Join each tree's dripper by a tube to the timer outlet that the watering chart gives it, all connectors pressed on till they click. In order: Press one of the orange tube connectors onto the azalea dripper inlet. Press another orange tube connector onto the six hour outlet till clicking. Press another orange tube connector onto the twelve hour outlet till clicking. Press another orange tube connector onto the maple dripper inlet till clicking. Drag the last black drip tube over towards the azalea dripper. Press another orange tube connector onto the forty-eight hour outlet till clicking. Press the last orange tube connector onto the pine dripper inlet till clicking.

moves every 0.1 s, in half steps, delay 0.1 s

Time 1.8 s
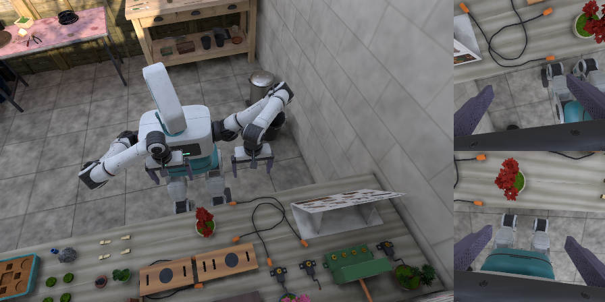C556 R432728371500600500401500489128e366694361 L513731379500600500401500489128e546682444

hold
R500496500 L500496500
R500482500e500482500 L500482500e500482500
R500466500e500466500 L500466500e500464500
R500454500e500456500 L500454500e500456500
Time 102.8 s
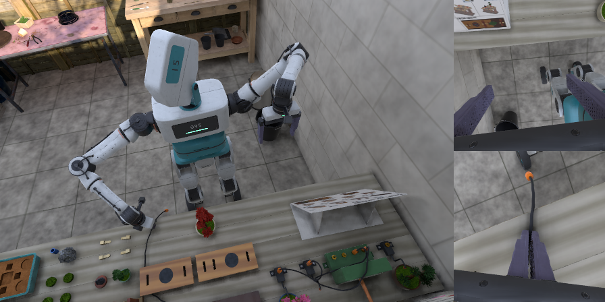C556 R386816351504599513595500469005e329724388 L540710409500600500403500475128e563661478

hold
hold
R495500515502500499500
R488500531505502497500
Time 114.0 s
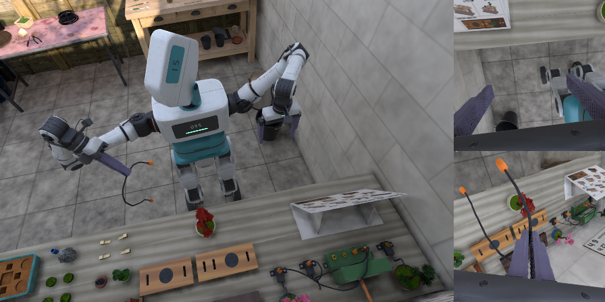C556 R399692360556582487580443481005e330703386 L540710409500600500403500475128e563661478

hold
hold
hold
hold
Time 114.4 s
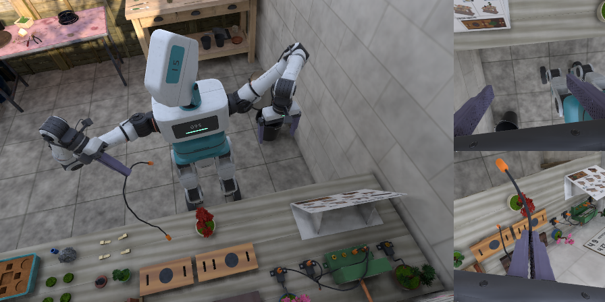C556 R399692360556582487580443481005e330703386 L540710409500600500403500475128e563661478

hold
hold
hold
hold
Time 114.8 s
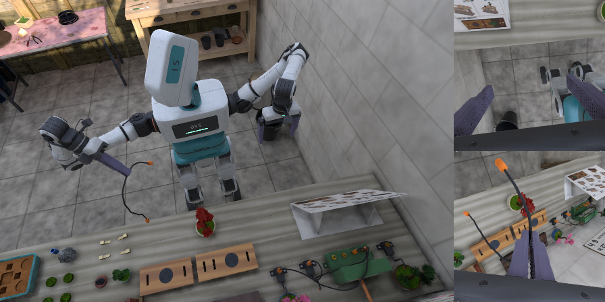C556 R399692360556582487580443481005e330703386 L540710409500600500403500475128e563661478

hold
hold
hold
hold
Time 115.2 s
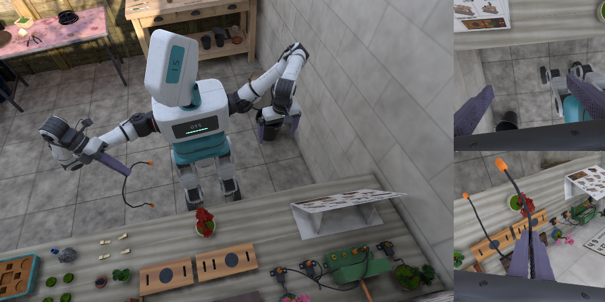C556 R399692360556582487580443481005e330703386 L540710409500600500403500475128e563661478

hold
hold
hold
hold
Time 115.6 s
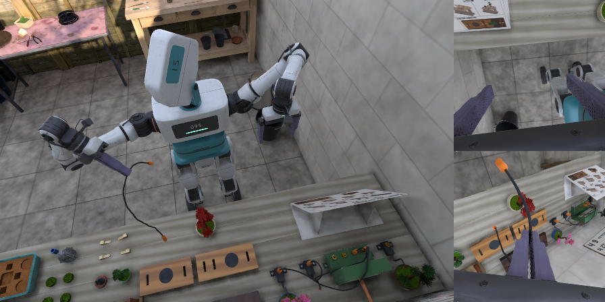C556 R399692360556582487580443481005e330703386 L540710409500600500403500475128e563661478

hold
hold
hold
hold
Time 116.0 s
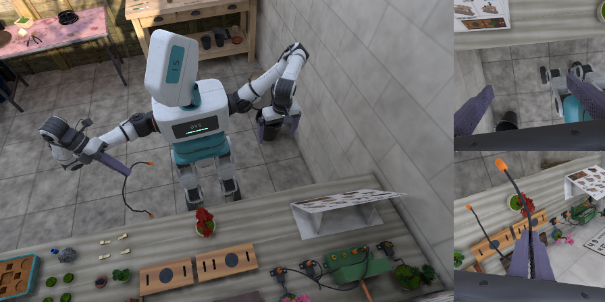C556 R399692360556582487580443481005e330703386 L540710409500600500403500475128e563661478

hold
hold
hold
hold
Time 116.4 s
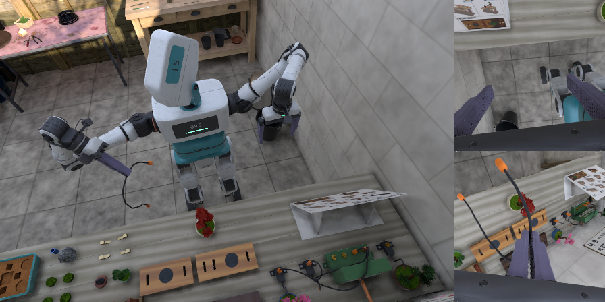C556 R399692360556582487580443481005e330703386 L540710409500600500403500475128e563661478

hold
hold
hold
hold
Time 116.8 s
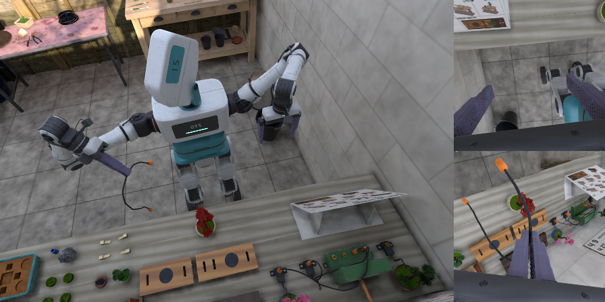C556 R399692360556582487580443481005e330703386 L540710409500600500403500475128e563661478

hold
hold
hold
hold
